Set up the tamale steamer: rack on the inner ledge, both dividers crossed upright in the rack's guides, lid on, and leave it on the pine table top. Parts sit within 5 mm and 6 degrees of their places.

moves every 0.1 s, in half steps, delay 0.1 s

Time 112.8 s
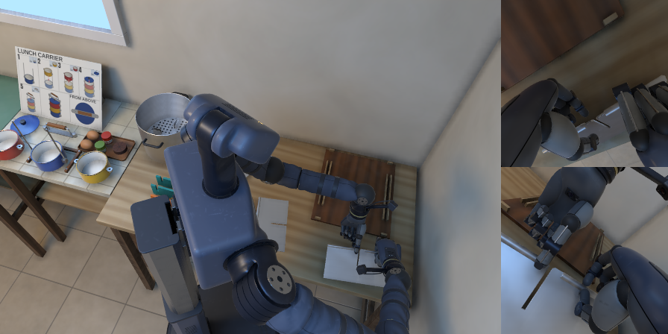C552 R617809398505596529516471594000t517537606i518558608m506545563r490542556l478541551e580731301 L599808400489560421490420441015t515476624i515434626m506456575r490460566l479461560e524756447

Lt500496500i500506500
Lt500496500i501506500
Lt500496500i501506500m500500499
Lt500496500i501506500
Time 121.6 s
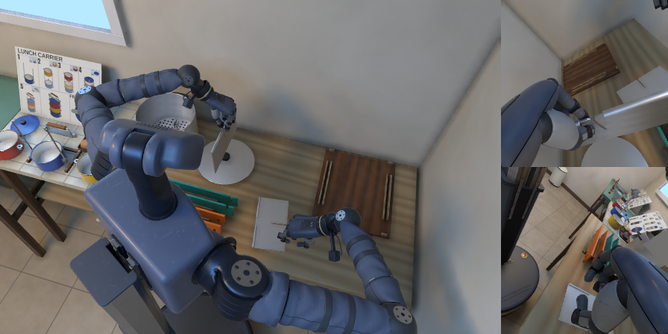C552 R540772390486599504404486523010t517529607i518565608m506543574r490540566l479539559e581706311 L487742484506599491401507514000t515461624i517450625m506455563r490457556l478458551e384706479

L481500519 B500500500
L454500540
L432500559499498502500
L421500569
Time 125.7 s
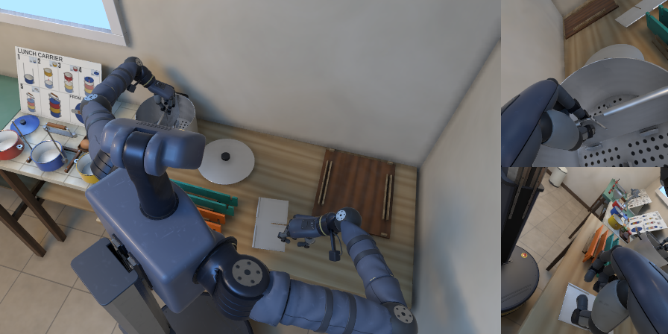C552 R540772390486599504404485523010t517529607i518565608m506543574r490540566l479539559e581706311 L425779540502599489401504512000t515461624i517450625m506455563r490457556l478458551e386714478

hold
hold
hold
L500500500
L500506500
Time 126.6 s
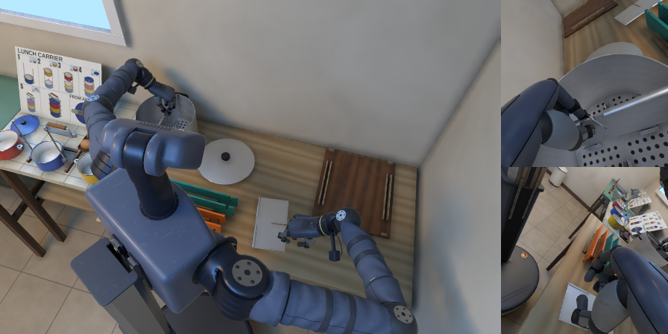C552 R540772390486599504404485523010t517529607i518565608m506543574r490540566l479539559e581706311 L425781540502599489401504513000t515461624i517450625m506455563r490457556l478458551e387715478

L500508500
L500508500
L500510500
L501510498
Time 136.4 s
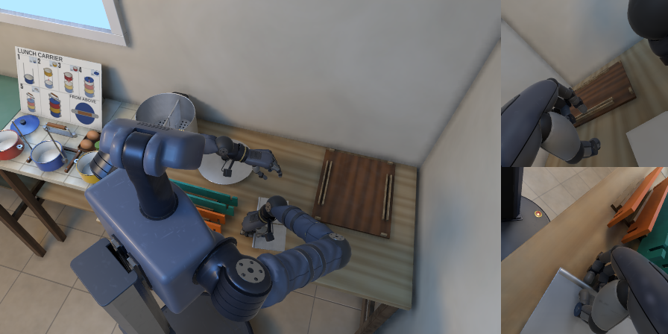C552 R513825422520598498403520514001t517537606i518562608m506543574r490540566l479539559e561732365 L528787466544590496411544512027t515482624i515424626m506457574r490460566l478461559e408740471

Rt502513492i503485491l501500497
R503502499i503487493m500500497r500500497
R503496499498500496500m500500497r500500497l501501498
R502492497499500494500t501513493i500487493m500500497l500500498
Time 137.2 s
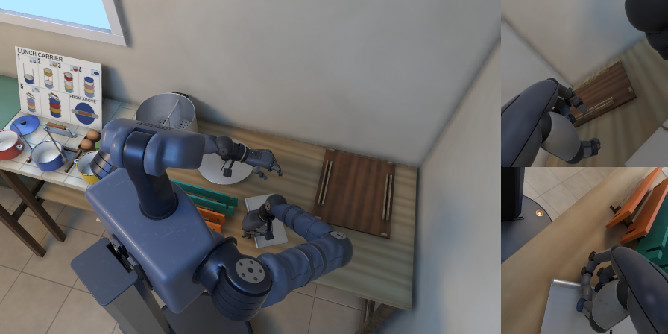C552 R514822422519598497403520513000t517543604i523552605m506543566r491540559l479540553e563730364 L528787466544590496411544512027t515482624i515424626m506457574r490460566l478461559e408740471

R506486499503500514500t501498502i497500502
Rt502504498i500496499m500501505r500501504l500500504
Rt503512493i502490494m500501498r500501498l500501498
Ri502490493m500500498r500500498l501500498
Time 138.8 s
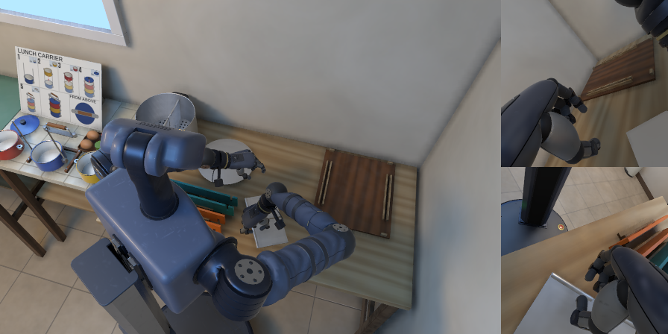C552 R514813422520598504404520479012t518528606i517566607m507543574r490540566l479539560e563726369 L513787468542590511412544481027t515482624i515424626m506457574r490460566l478461559e392754450

R495482511 L489488479501502479500
R497490512 L480506464503502473500
R497508508502500501500 L473534452504502472500
R498514503 L474546451503502476500
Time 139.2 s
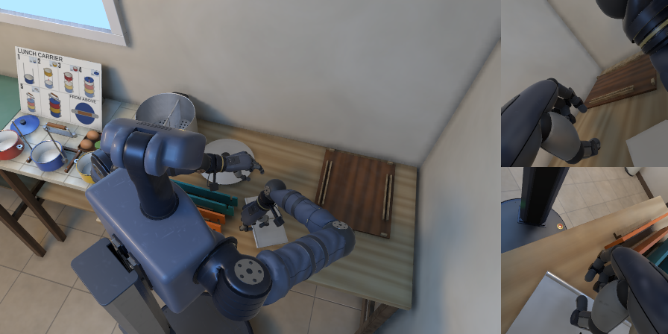C552 R513812424520598504404521479012t518528606i517566607m507543574r490540566l479539560e562725370 L510787463555583512419556483027t515482624i515424626m506457574r490460566l478461559e385756440

L481540462503502481500
R502502501 L491524478501500487500
L496510491
hold
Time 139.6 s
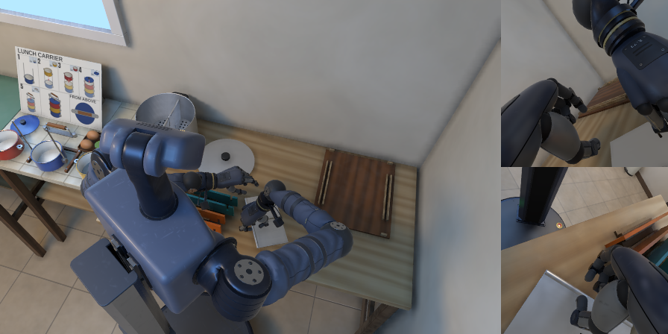C552 R513813424520598505404520479012t518528606i517566607m507543574r490540566l479539560e562726370 L507794456565575513427567484027t515482624i515424626m506457574r490460566l478461559e382758432

hold
R498522499
R498542499 L500500500
R501544498498502499500
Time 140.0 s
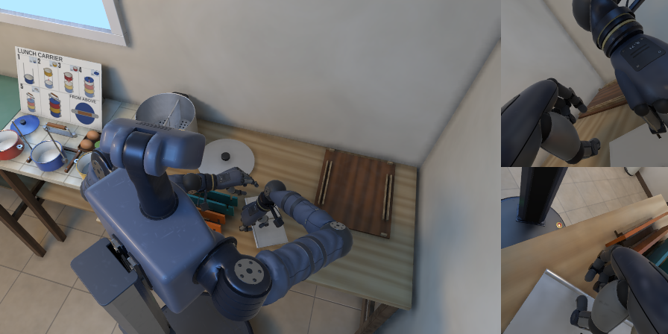C552 R513816424520598505404520479012t518528606i517566607m507543574r490540566l479539560e560728371 L507794456565575513427566484027t515482624i515424626m506457574r490460566l478461559e382758432

R502536501
R500534500500500500500
R498530499
R498518499 L500500500
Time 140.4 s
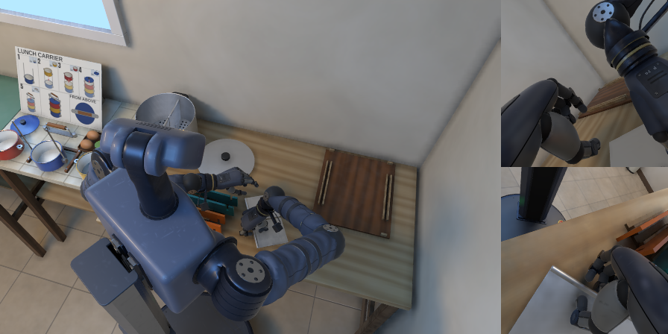C552 R513824424520598504404520480012t518528606i517566607m507543574r490540566l479539560e557733371 L507794456565575513427566484027t515482624i515424626m506457574r490460566l478461559e382758432

hold
hold
Rt500505500i500497501
hold
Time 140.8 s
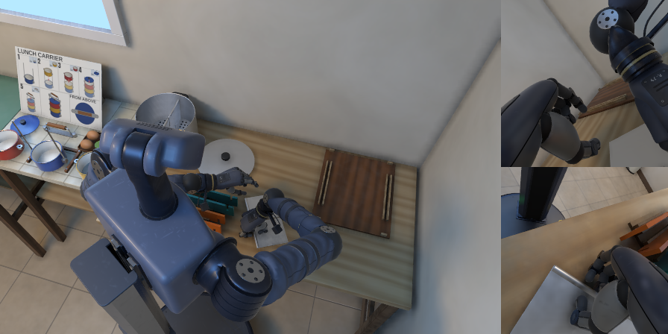C552 R513825424520598504404520480010t518528606i518565607m507543574r490540566l479539560e556733371 L507794456565575513427566484027t515482624i515424626m506457574r490460566l478461559e382758432

Ri500496501
Rt500502500i500496501
Rt500502500i500496501
Rt500502500i501496500
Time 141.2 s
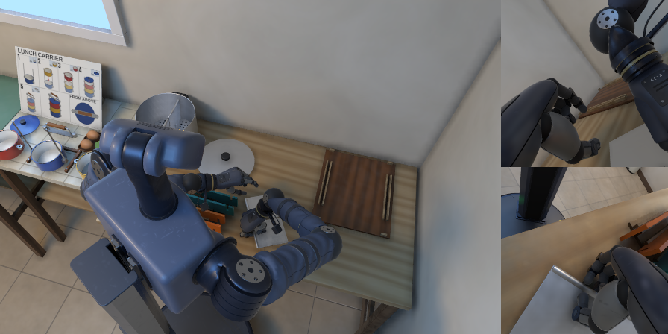C552 R513825424520598504404520480004t518533606i518560608m507543574r490540566l479539560e556733371 L507794456565575513427566484027t515482624i515424626m506457574r490460566l478461559e382758432

Rt500503500i501495500
Rt500503501i500501500
Rt500503501i500501500
R506504499t500503501
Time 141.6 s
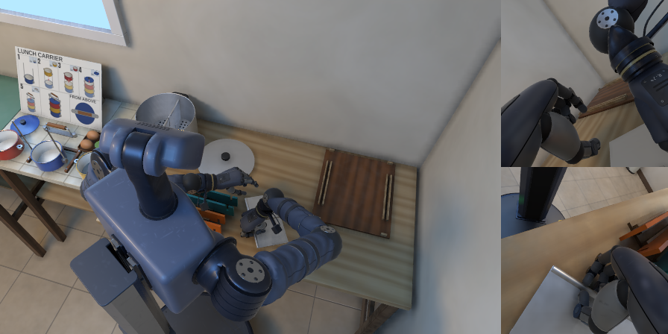C552 R513825425520598504404520480000t517536606i518559608m507543574r490540566l479539560e556733371 L507794456565575513427566484027t515482624i515424626m506457574r490460566l478461559e382758432

hold
Rt500502501
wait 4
Rt501499501
Rt501502498i501494497m500501499r500500499l500500499
Rt502508495i502488494m500500497r500500497l500500497
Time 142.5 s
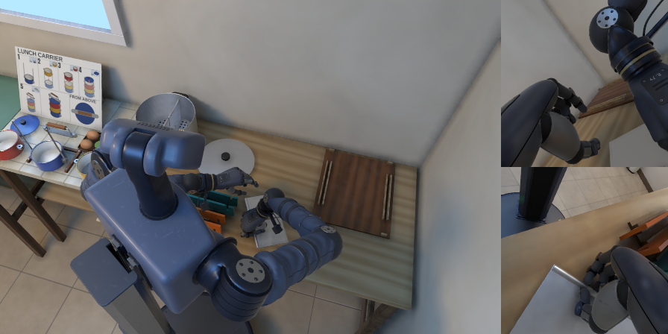C552 R513825425520598504404520480000t517538606i518560608m507543574r490540566l479539560e556733371 L507794456565575513427566484027t515482624i515424626m506457574r490460566l478461559e382758432

Rt502513492i503484491m500500497l501500497
R503500499499500497500m500500497r500500497
R503494499500500496500t502514492m500500497r500500497l501501498
R503486499m500500497l501501498
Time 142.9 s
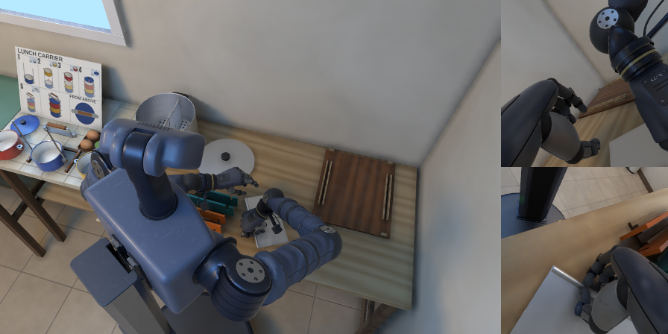C552 R513825424521598504404521480000t517538605i518559608m507543570r490540562l479539557e557732371 L507794456565575513427566484027t515482624i515424626m506457574r490460566l478461559e382758432

R502480501m500500497r500500497l500500498
R503476502499500509500m500500497l500500498
R506472502496500521500m500500497r500501497l500500498
R513466501491500532500 L502500489
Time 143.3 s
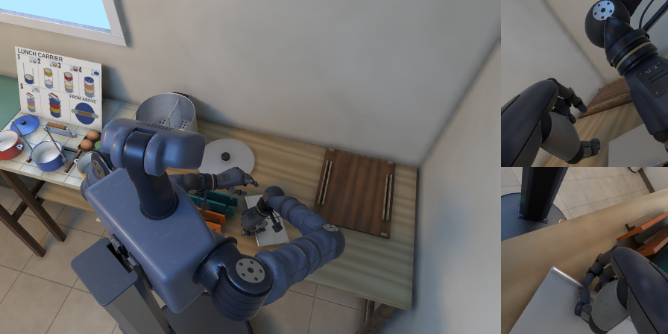C552 R513821425517598504404518480000t517537606i518558608m507543566r490540559l479540554e559731370 L507794456565575513427566484027t515482624i515424626m506457574r490460566l478461559e382758432

R518460502489500543500m500501498r500501498l500501498 L508500472
R521456504489500547500 L512500455
R527458505490500550500 L511500445
R530460505491500549500t502515490m500501499r499501499l500501499 L510500447
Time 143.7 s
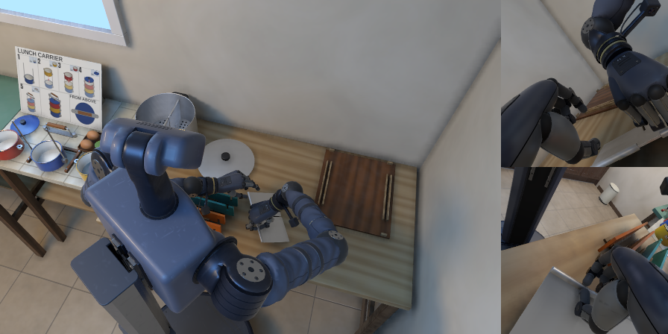C552 R516812425486599496403485480000t517537606i518558608m507544564r490541557l479541552e558734367 L509794449565575513427566484027t515482624i515424626m506457574r490460566l478461559e383761424

R530466505490500546500 L508500458
R526474507492500540500 L507498474500502500500
R522480507494500529500r500502499 L502500489
R514488504495500518500
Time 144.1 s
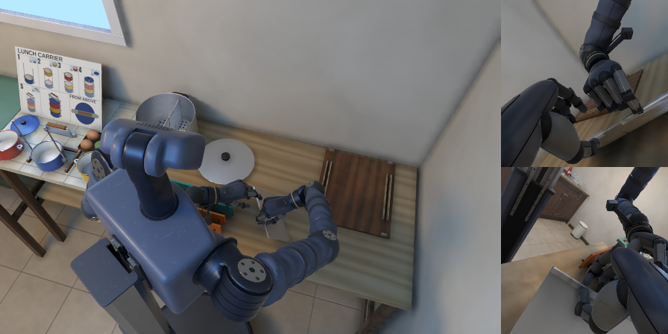C552 R521805426455589491413454482000t517538606i518558608m507545563r490542556l478542551e552736373 L511794441565575513427566485027t515482624i515424626m506457574r490460566l478461559e384763419

R504496500
L501500498
hold
hold
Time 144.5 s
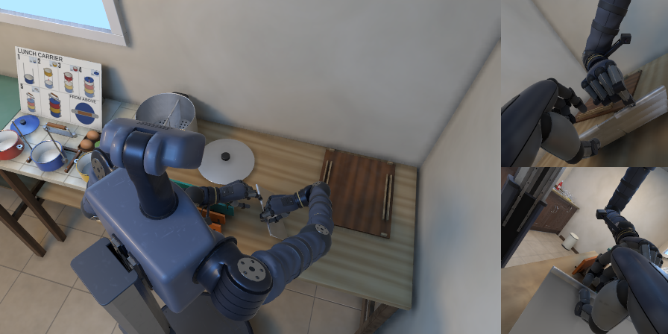C552 R522804426450586490416449482000t517538606i518558608m507545563r490543556l478542551e550736375 L511794441565575513427566485027t515482624i515424626m506457574r490460566l478461559e384763419

hold
L515516502500498500500t500496500i500505500
L531532503499496502500t500495500
L536536503t500495500i500506500
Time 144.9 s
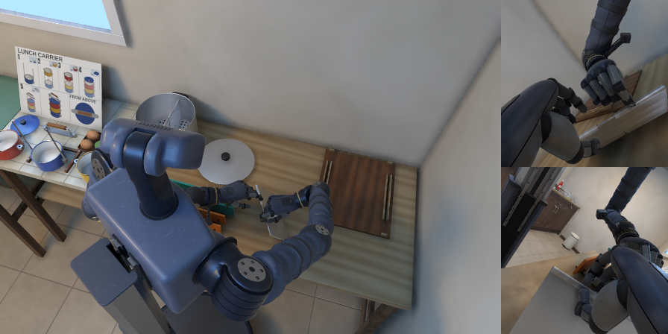C552 R522804426450586490416449482000t517538606i518558608m507545563r490543556l478542551e550736375 L513796442565575513427566484024t515480624i515427626m506457574r490460566l478461559e388765418

L532534506t500496500i500506500
L529532506t500497500i500506500
L523528505t500497500i500506500
L514516504t500496500i500506500
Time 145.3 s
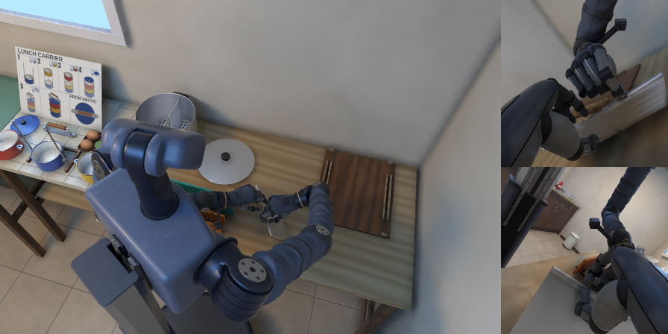C552 R522804426450586490416449482000t517538606i518558608m507545563r490543556l478542551e550736375 L520804443564575513426566483015t515476624i515434626m506457574r490460566l478461559e395768419

Li500506500
Lt500496500i501506500
Lt500496500i501506500
Lt500496500i501506500
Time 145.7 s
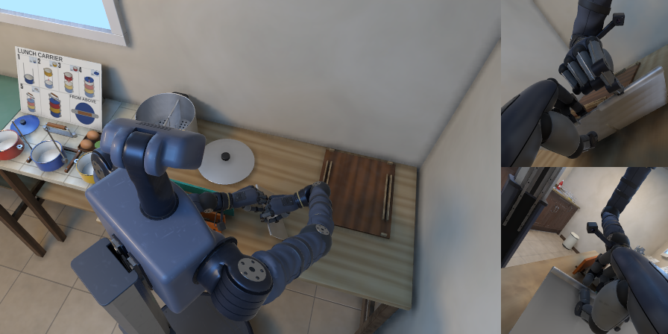C552 R522804426450586490416449482000t517538606i518558608m507545563r490543556l478542551e550736375 L521805443564575513427566483007t515471624i516441626m506457574r490460566l478461559e396768419

Lt500496500i501506499
Lt500496500i500502499
Lt500496500
Lt500496500
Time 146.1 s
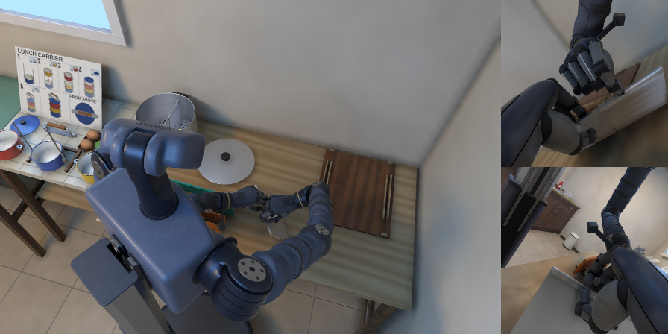C552 R522804426450586490416449482000t517538606i518558608m507545563r490543556l478542551e550736375 L521805443564575513427566483001t515466624i516445626m506457574r490460566l478461559e396768419

Lt500496500
Lt500496500
Lt500496500
Lt499496500
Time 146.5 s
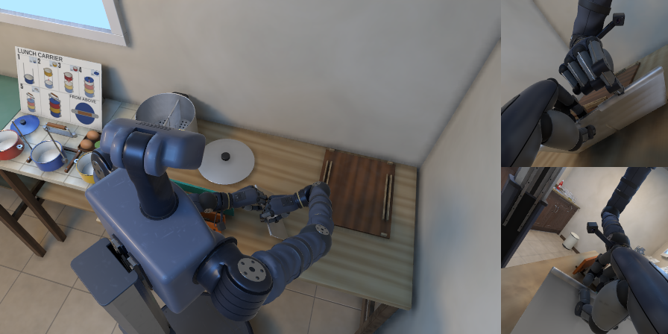C552 R522804426450586490416449482000t517538606i518558608m507545563r490543556l478542551e550736375 L521805443564575513426566483000t516461624i516444626m506457574r490460566l478461559e396768419

Lt499498500
Lt500493497i501509497m500500499r500500499
Lt502485493i503517493m500500497r500500497l501499498
Lt503480491i504522490
Lm500500497r500500497l501499497
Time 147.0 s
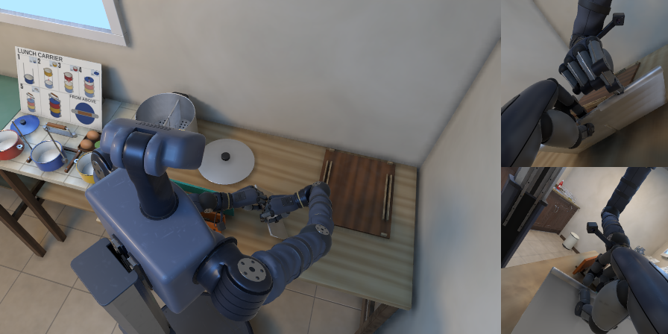C552 R522804426450586490416449482000t517538606i518558608m507545563r490543556l478542551e550736375 L521805443564575513426566483000t515458623i516446625m506457572r490460564l479461558e396768419

Lm500500497r500500497
Li503520491m500500497r500500497l500500498
Lm500500497r500500497l500500498
hold
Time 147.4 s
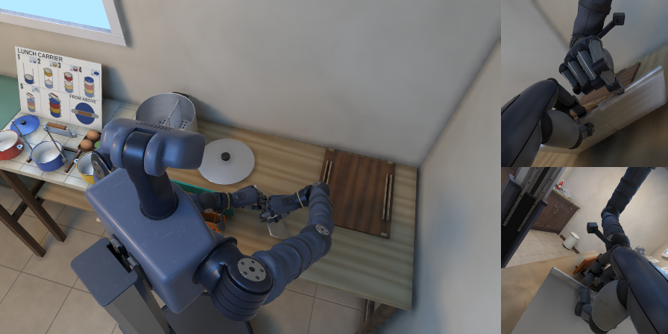C552 R522804426450586490416449482000t517538606i518558608m507545563r490543556l478542551e550736375 L521805443564575513427566483000t516458624i517446625m507457567r490460559l479460554e396768419

Lm500500497r500499497l500499498
hold
Lm500500497l500499498
Rt502512493i502489494 Lm500499498r499499499l500499498
Rt501504498i501496498
Rt500499500i500501500
Rt500498500i500502500 Lm500499499r500499499
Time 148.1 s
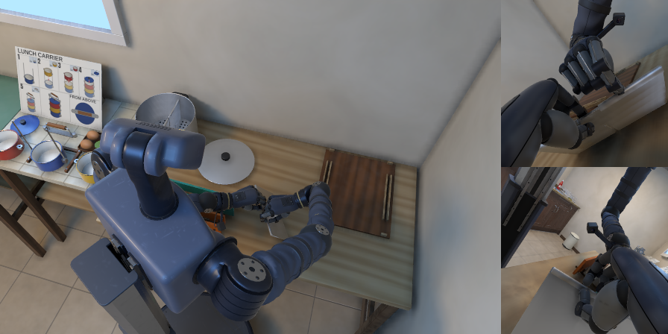C552 R522804426450586490416449482000t517537606i518558608m507545563r490543556l478542551e550736375 L521805443564575513427566483000t516459624i517446625m507456564r490458557l478458551e396768419

Rt500496500i500504500
Rt500493501i499506500m500499503r500499502l500499501 L500500500
Rt500493501m500499506r500496504l501497503
Rt500496500r500499505l501498505
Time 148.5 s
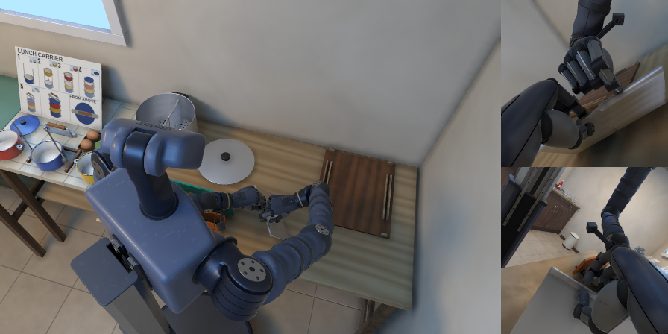C552 R522804426450586490416449482007t517532606i518563608m507545565r490542557l478541551e550736375 L521805443564575513426566483000t516459624i517447625m507455563r490458556l478458551e396768419

Rt500498500m499500506r500499503
Rm499500505r500501504l500500502
R502496501m500499504r500500504l500500503
R512478503m500500502
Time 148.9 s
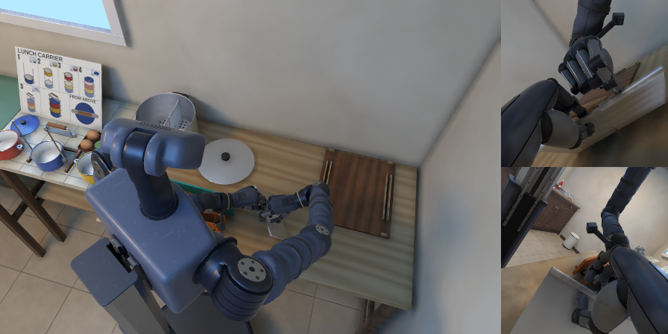C552 R522804426450586490416449482010t517529607i517565608m506544572r490541562l478539556e550736375 L521805443564575513426566483000t516459624i517447625m507455563r490458556l478458551e396768419

R522456502m500500502r500500502
R524434496499496497500r500500502l500500502
R517418485502492494500r500499501
R498412470504486490500r500499501
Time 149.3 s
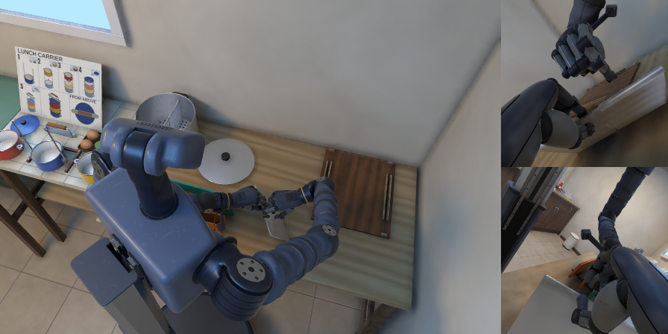C552 R526793426452587489415450480010t517529607i517565608m506543574r490541565l478539559e559730370 L521805443564575513427566483000t516459624i517447625m507455563r490458556l478458551e396768419

R482412458503484488500l501500500 L501494498502498501500
R473414452504482486500 L501470498501494503500
R474416451504482486500 L503440499498490506500
R472416451503480488500 L502412501497486508500
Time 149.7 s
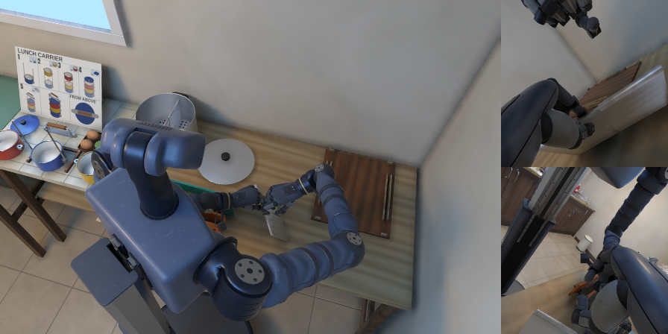C552 R523774417463592487414460469011t517529607i517565608m506543574r490540566l479539559e571720360 L521801443563576515426565481000t516459624i517447625m507455563r490458556l478458551e396769414

R473416452505480489500 L500396504497484508500
R476422456505482489500 L490390512496482510500e521508459
R478430460505486489500 L480394525495478511500t505481492r500499500e517506496
R481444469504488493500 L466406543494476510500e509502527
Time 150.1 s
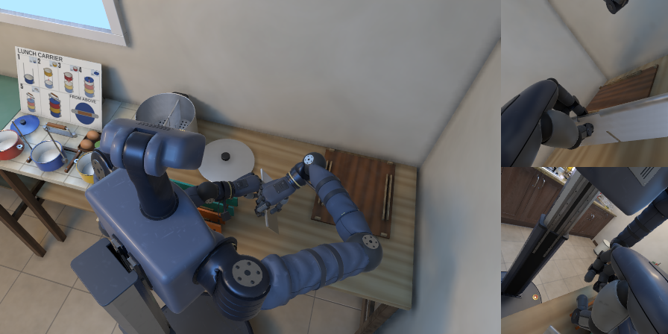C552 R518757407473595486416470456011t517529607i517565608m506543574r490540566l479539559e576711355 L520780445555581520425559470000t514458623i517447625m507455563r490458556l478458551e400770407

R486458477503490495500 L454420558494478510500
R492478490 L443438568494480510500
R498494496 L437450574495480508500
R500500500 L433462576495482508500
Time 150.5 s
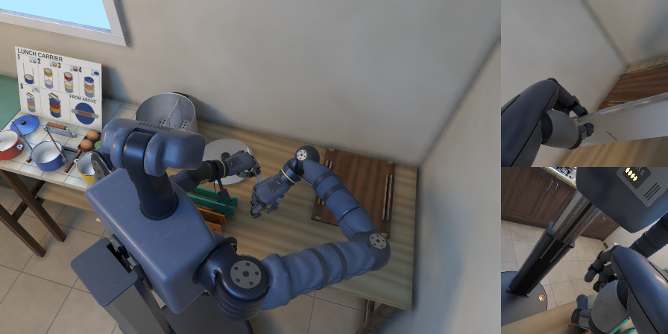C552 R516750403478597487417474450011t517529607i517565608m506543574r490540566l479539559e577707354 L508764458545586524427551455000t514458623i517447625m507455563r490457556l478458551e399769415

L432466578493482507500t506481492i503519491
L429468578494482506500
L428468577494482506500
L426468576493482507500
